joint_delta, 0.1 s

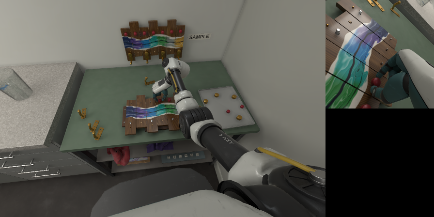R joints 46 0 51 36 -91 -80, 579 -127 48, 0 0 -100, 13 99 0, 9, tips 15 29 125, 16 62 126, 7 45 63, -10 43 56, -22 42 51. Torso joints 441. Base. Head -14 54. Camera 65 -20 685, 57 -14 -81, -24 -97 0

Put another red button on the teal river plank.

R493501536501478519515t500489500i500512500m500499503r500498503l501499503 B500500500 E499500
